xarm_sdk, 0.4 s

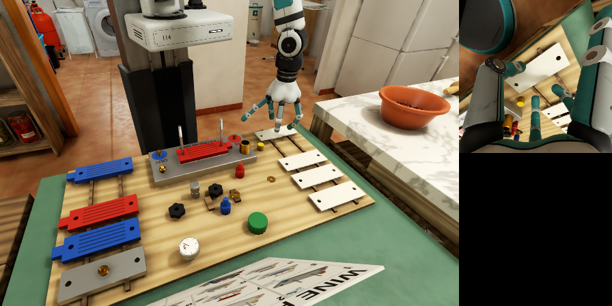R 470 181 68, 0 -1 -100, 97 -25 1, 65, tips 0 -40 146, 112 -36 130, 24 32 147, -24 33 146, -113 -36 129. Base. Camera 914 -367 481, -61 48 -63, 60 80 3
arm.set_servo_cartesian([470.1, 181.5, 67.6, 179.7, 0.2, 75.8])
arm.set_gripper_position(347)
arm.move_thumb(0.0, -40.1, 146.4)
arm.move_index(111.9, -36.1, 130.2)
arm.move_middle(24.0, 32.2, 146.6)
arm.move_ring(-23.9, 32.9, 146.2)
arm.move_little(-112.6, -36.4, 128.9)
base.move(0.0, 0.0, 0.0)

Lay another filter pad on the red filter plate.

arm.set_servo_cartesian([471.1, 181.4, 60.2, 179.7, 0.2, 75.8])
arm.set_gripper_position(346)
arm.move_thumb(0.0, -39.8, 146.4)
arm.move_index(112.8, -36.3, 129.7)
arm.move_middle(23.3, 32.3, 146.0)
arm.move_ring(-23.9, 33.1, 146.2)
arm.move_little(-112.2, -36.4, 129.3)
base.move(0.0, 0.2, 0.0)
